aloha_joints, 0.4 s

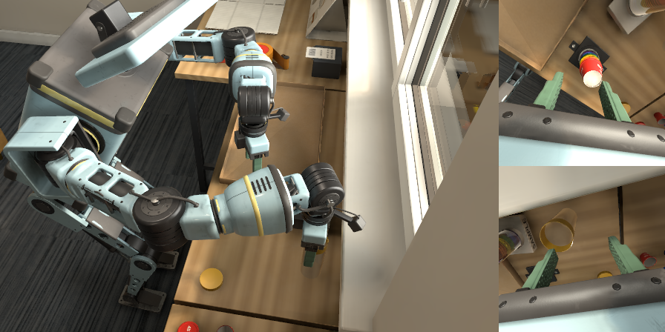R joints 131 32 -92 56 96 -97 24, 658 -302 173, 0 1 -100, 0 -100 -1, 78. L joints 131 -3 -83 75 97 -99 105, 489 -84 188, 0 1 -100, 44 -90 -1, 56. Torso joints 341. Base. Camera 614 -846 1002, -12 67 -73, 98 17 0
[2.278, -0.048, -1.455, 1.308, 1.695, -1.725, 1.828, 0.51, 2.288, 0.555, -1.607, 0.980, 1.669, -1.693, 0.425, 0.71, 0.341, 0.000, 0.000, 0.000]

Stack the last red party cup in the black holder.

[2.230, 0.237, -1.478, 1.660, 1.682, -1.734, 2.189, 0.50, 2.280, 0.556, -1.609, 0.981, 1.668, -1.688, 0.425, 0.71, 0.345, 0.000, 0.000, 0.000]
